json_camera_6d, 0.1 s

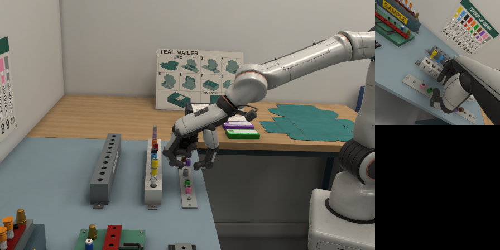R 1 123 1027, -14 93 33, -99 -11 -11, 11, tips 24 43 154, 25 90 157, 9 62 105, -14 57 94, -30 56 84. Camera 514, 6 -94 -33
{"arm": {"position": [0.001, 0.123, 1.027], "rotation": [0.067, 0.344, -0.936, -0.988, -0.106, -0.110], "gripper": 0.011, "thumb": [0.024, 0.043, 0.154], "index": [0.025, 0.090, 0.157], "middle": [0.009, 0.062, 0.105], "ring": [-0.014, 0.057, 0.094], "little": [-0.030, 0.056, 0.084]}}

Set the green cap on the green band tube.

{"arm": {"position": [0.000, 0.143, 1.034], "rotation": [0.069, 0.342, -0.937, -0.988, -0.104, -0.110], "gripper": 0.011, "thumb": [0.024, 0.043, 0.154], "index": [0.025, 0.090, 0.157], "middle": [0.009, 0.061, 0.105], "ring": [-0.014, 0.057, 0.094], "little": [-0.030, 0.056, 0.084]}}
